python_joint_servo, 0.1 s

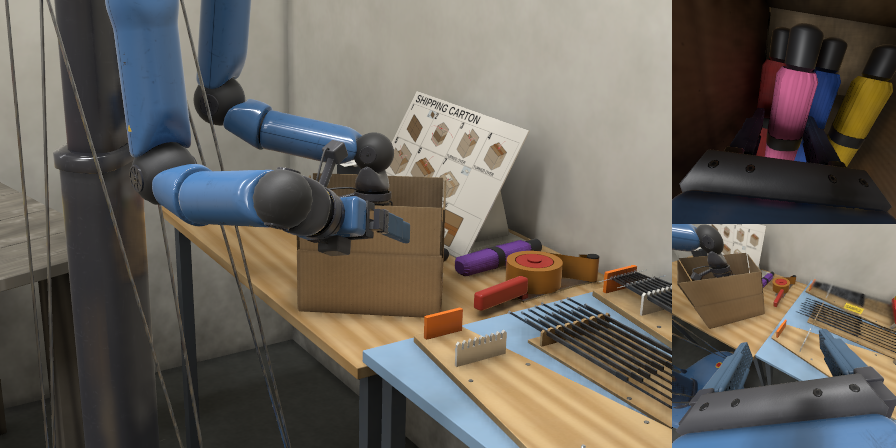R joints 38 0 105 65 -111 79, 429 -253 295, 33 82 -48, 94 -23 25, 94. L joints -6 -15 98 9 -81 12, 339 157 66, 3 -15 -99, -13 98 -16, 54. Torso joints 817. Base. Camera 739 -1631 821, -24 91 -34, 97 25 0
right.servo_j([0.671, -0.001, 1.827, 1.128, -1.944, 1.382])
right.gripper.move(0.094)
left.servo_j([-0.097, -0.258, 1.710, 0.153, -1.413, 0.208])
left.gripper.move(0.054)
torso.move(0.817)
base.move(0.000, 0.000, 0.000)

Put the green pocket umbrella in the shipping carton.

left.servo_j([-0.096, -0.258, 1.709, 0.154, -1.412, 0.207])
left.gripper.move(0.060)
